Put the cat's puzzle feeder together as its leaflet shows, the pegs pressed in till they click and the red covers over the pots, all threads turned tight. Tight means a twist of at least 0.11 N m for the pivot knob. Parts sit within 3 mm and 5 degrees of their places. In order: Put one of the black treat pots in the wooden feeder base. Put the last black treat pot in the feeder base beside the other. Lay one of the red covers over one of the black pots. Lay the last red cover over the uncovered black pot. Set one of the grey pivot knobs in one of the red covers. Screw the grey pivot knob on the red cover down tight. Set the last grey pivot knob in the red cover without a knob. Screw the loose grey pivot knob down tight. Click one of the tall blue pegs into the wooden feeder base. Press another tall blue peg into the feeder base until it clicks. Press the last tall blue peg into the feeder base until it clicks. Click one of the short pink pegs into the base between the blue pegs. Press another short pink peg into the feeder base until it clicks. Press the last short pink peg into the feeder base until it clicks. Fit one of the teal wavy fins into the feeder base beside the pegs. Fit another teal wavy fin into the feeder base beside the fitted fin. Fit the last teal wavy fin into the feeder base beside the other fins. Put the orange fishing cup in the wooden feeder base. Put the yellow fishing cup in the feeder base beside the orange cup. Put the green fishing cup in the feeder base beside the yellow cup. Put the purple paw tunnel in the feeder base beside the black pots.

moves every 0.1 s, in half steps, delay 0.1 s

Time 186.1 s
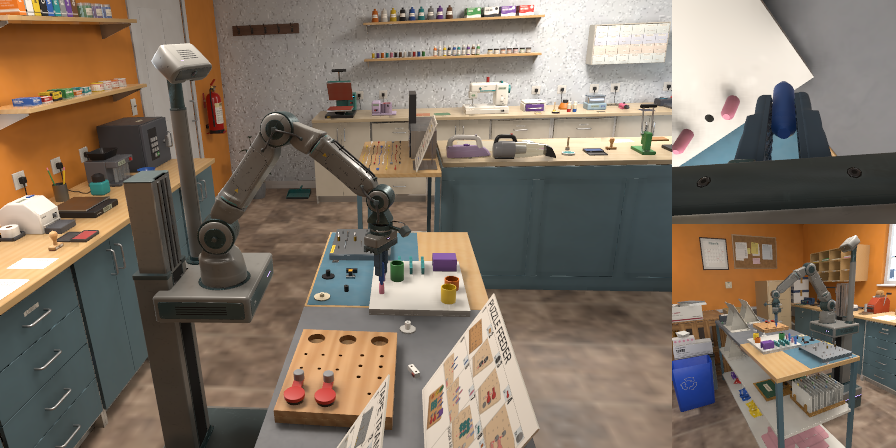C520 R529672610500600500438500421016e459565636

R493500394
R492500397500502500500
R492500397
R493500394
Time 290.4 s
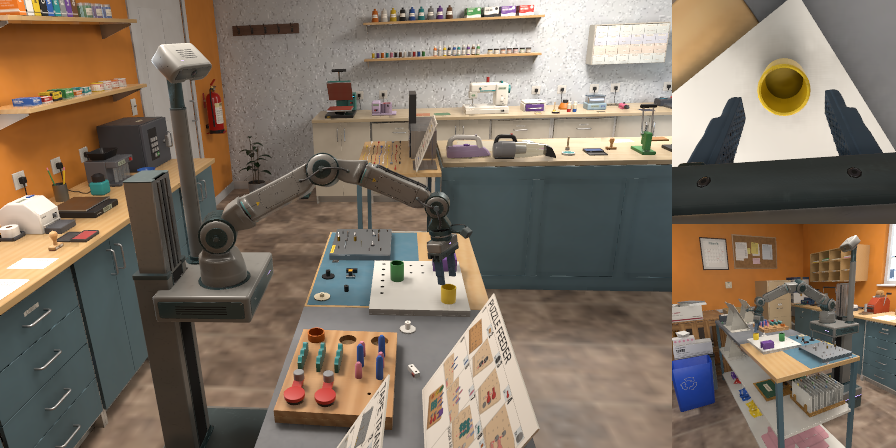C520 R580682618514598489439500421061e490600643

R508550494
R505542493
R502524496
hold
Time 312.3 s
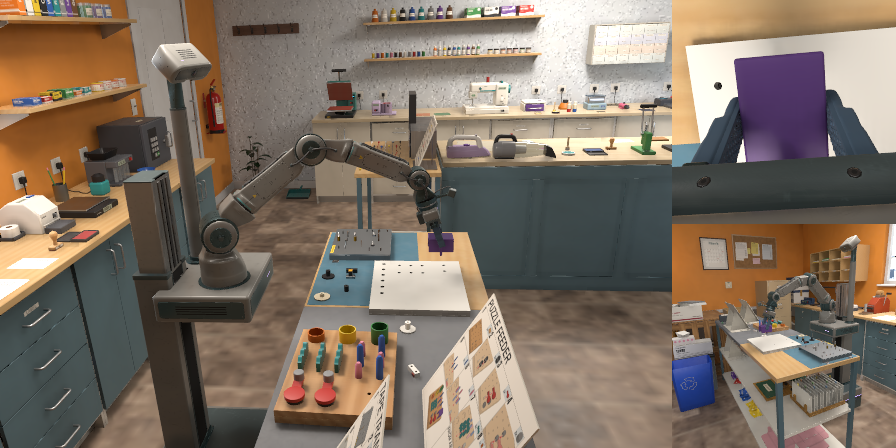C520 R582669658534594496489500401058e478585659

R459500400
R459500403
R459500403
R459500400
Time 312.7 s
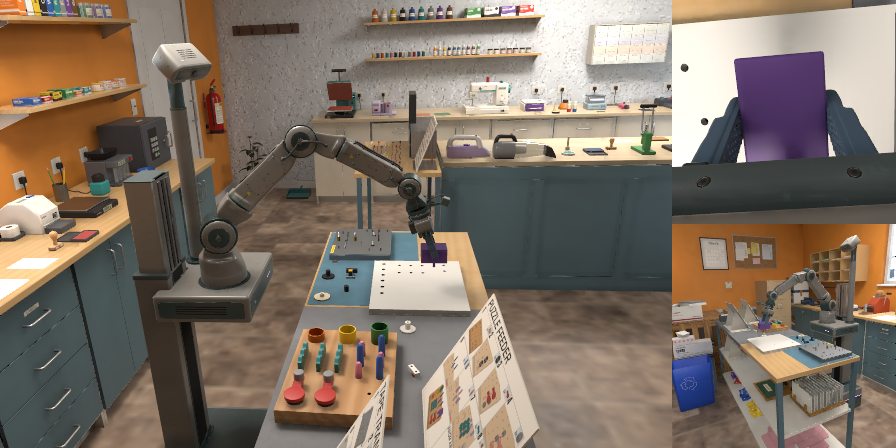C520 R571668634535594496488500401058e471575646

R460500401
R460498401501502502500
R460498401
R460500401
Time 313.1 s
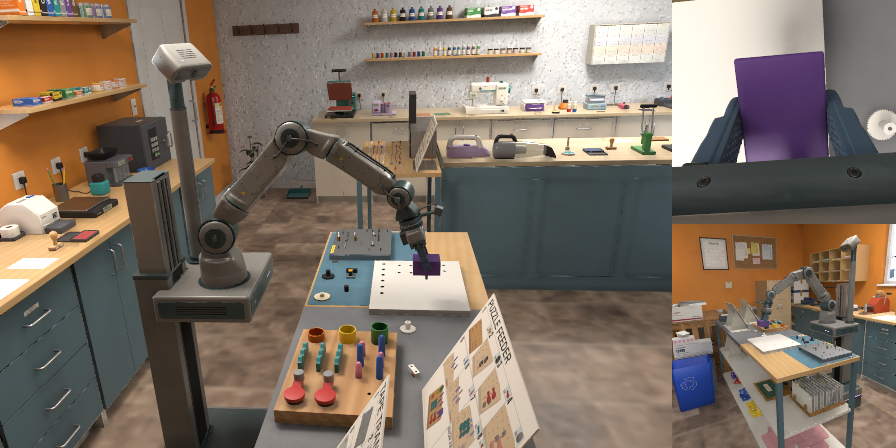C520 R562668612534594496487500401058e467571635

R459500400
R459500400
R459500400
R459500403
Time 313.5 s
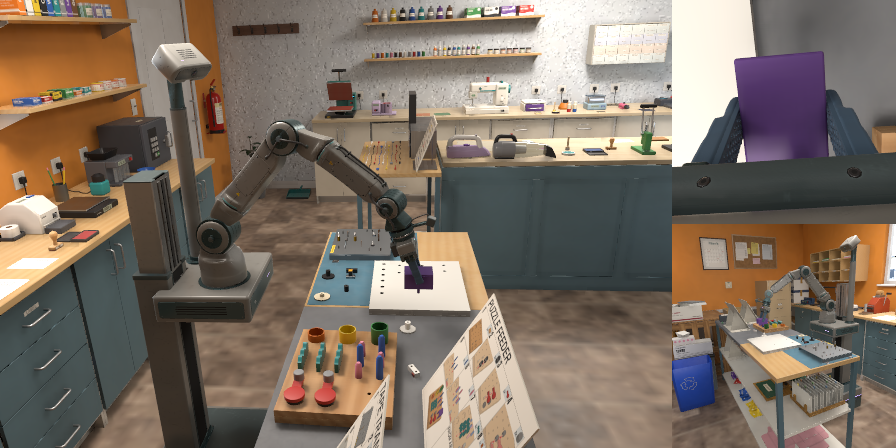C520 R553668590534594496487500401058e463569623

R460498401
R460498401
R460500401
R460500401
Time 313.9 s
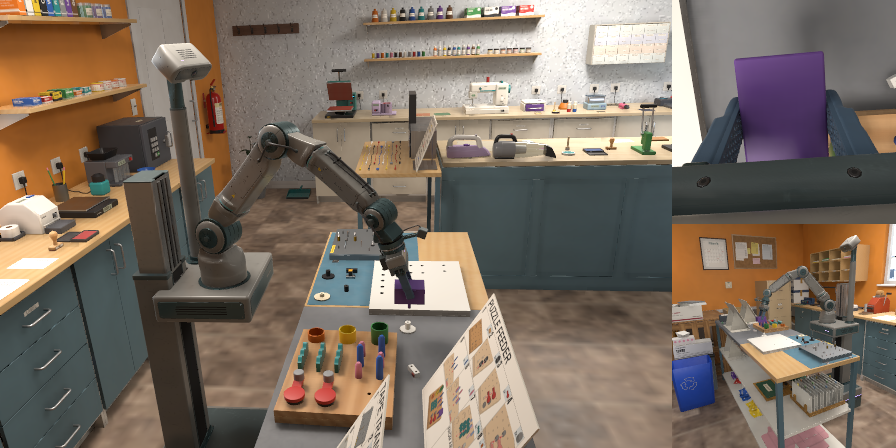C520 R545668571534594496487500401058e460570615

R459500400500502500500
R459500400
R460500401
R460500401
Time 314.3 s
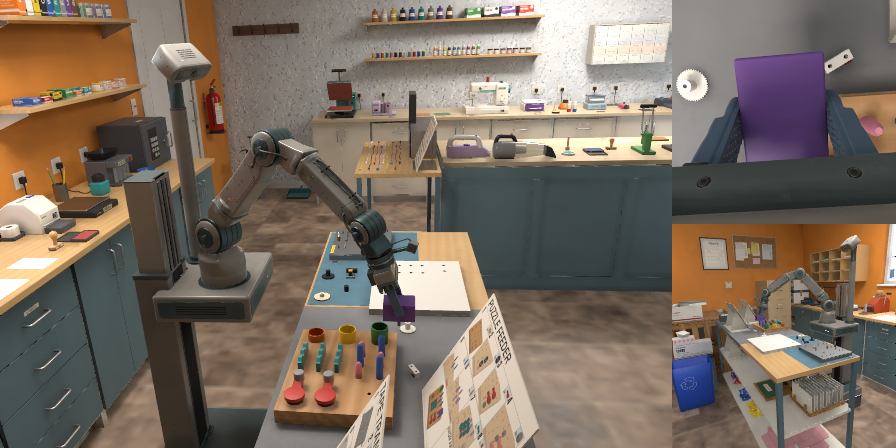C520 R535668547534594496487501401058e456573600

R459500400
R459500400e493528452
R460500401
R460500401
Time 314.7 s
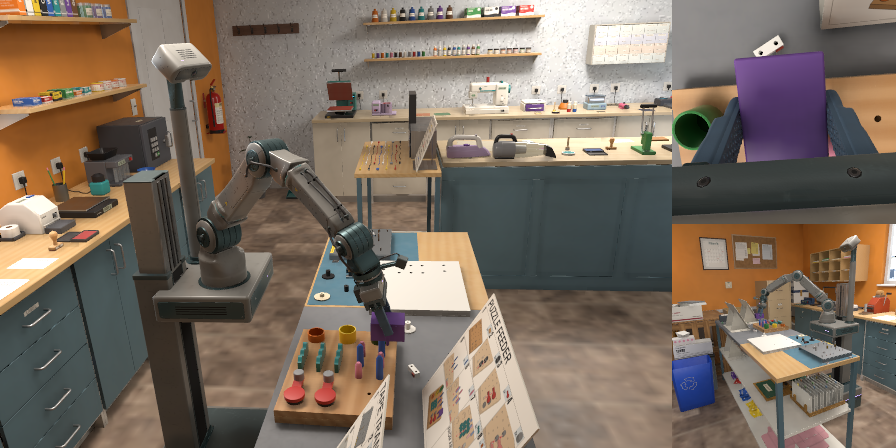C520 R526669528534594496487501401058e454578592

R460506401
R460516404499502498500
R468540418
R476562437
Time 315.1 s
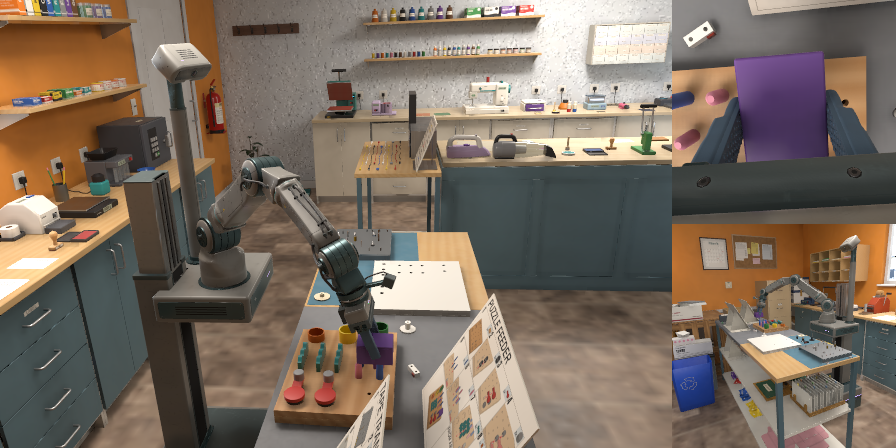C520 R517670507534594496487500401058e452587579

R487568464
R494556487
R499530498
R498510501
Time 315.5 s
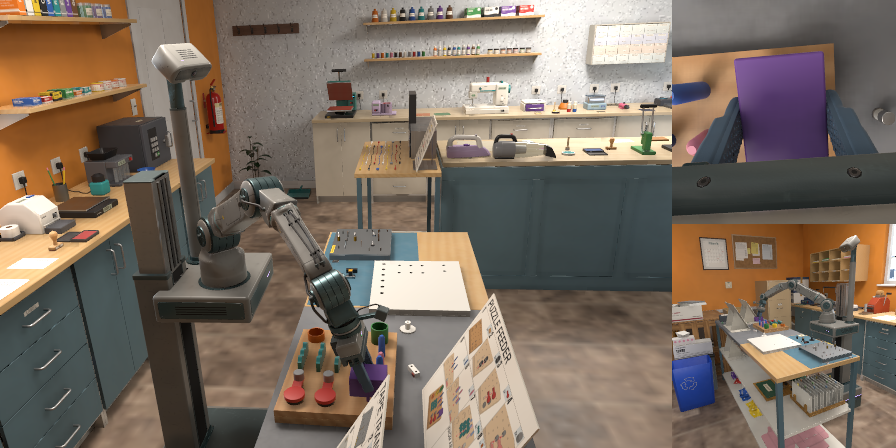C520 R514684498534594495486500401058e452597571

hold
hold
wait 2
R500502500
R500504500
